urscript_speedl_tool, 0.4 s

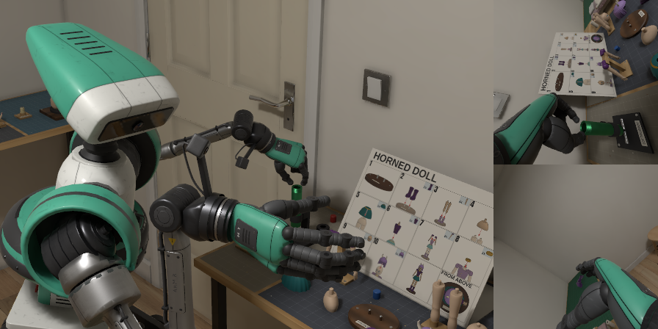R 119 460 840, 97 3 26, 26 5 -97, 96, tips 15 -12 123, 21 106 124, 4 106 125, -13 107 122, -28 104 102. L 131 821 1723, 24 89 39, -94 11 33, 10, tips 15 -29 125, 15 -63 126, 7 -45 63, -10 -43 56, -22 -42 51. Base. Camera 1003, 0 41 91, 100 0 0

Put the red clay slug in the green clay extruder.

speedl(in_tool([0.000, 0.000, 0.000, 0.00, 0.00, 0.00]), a=5) # right
rq_move(0) # right
set_thumb([0.000, 0.000, 0.000]) # right
set_index([0.000, 0.000, 0.000]) # right
set_middle([0.000, 0.000, 0.000]) # right
set_ring([0.000, 0.000, 0.000]) # right
set_little([0.000, 0.000, 0.000]) # right
speedl(in_tool([-0.047, -0.022, -0.007, 0.00, 0.00, 0.00]), a=5) # left
rq_move(183) # left
set_thumb([0.000, 0.029, 0.000]) # left
set_index([0.002, -0.028, 0.000]) # left
set_middle([0.000, 0.003, 0.021]) # left
set_ring([0.001, 0.005, 0.017]) # left
set_little([0.000, 0.006, 0.011]) # left
set_base([0.000, 0.000, 0.000])
